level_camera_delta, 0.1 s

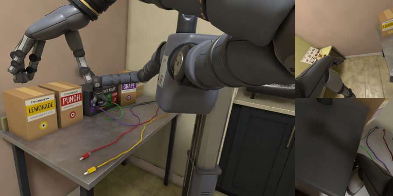R -317 466 1150, -31 94 -10, 48 25 84, 5, tips 14 33 106, 18 61 108, 6 46 62, -10 44 56, -22 42 51. L -174 82 355, 0 100 0, 100 0 8, 96, tips 15 12 123, 21 -106 124, 4 -106 125, -13 -107 122, -28 -104 102. Base. Camera 523, 2 30 95, 100 -8 0

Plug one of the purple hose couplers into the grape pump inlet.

R491498502500500501495t506521487i505478485m500500500r500500500l500500500 L497501500500500500500t500500500 B500500500
